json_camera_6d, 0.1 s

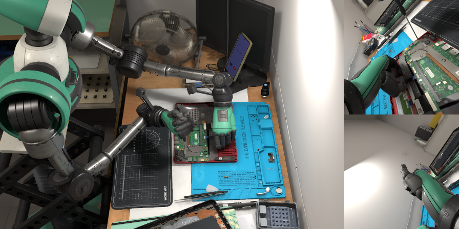R 84 -3 1503, 92 -28 -28, -6 60 -80, 0, tips 54 100 77, 23 46 56, 5 45 53, -12 42 47, -29 41 43. L 156 99 1698, 5 72 69, 3 -69 72, 1, tips 18 -35 106, 18 -59 108, 7 -43 74, -10 -40 65, -21 -39 59. Base. Camera 1246, -6 -73 -68
{"right": {"position": [0.084, -0.003, 1.503], "rotation": [-0.394, -0.751, -0.530, -0.062, 0.597, -0.800], "gripper": 0.000, "thumb": [0.054, 0.100, 0.077], "index": [0.023, 0.046, 0.056], "middle": [0.005, 0.045, 0.053], "ring": [-0.012, 0.042, 0.047], "little": [-0.029, 0.041, 0.043]}, "left": {"position": [0.156, 0.099, 1.698], "rotation": [-0.998, 0.016, 0.060, 0.032, -0.691, 0.722], "gripper": 0.001, "thumb": [0.018, -0.035, 0.106], "index": [0.018, -0.059, 0.108], "middle": [0.007, -0.043, 0.074], "ring": [-0.010, -0.040, 0.065], "little": [-0.021, -0.039, 0.059]}, "base": [0.000, 0.000, 0.000]}

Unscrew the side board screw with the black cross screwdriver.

{"right": {"position": [0.086, -0.001, 1.504], "rotation": [-0.396, -0.747, -0.534, -0.045, 0.597, -0.801], "gripper": 0.000, "thumb": [0.055, 0.100, 0.077], "index": [0.023, 0.048, 0.055], "middle": [0.005, 0.047, 0.052], "ring": [-0.013, 0.043, 0.047], "little": [-0.029, 0.042, 0.043]}, "left": {"position": [0.157, 0.103, 1.703], "rotation": [-0.998, 0.014, 0.056, 0.030, -0.696, 0.717], "gripper": 0.003, "thumb": [0.018, -0.035, 0.106], "index": [0.016, -0.063, 0.111], "middle": [0.006, -0.044, 0.075], "ring": [-0.010, -0.040, 0.066], "little": [-0.021, -0.038, 0.059]}, "base": [0.000, 0.000, 0.000]}
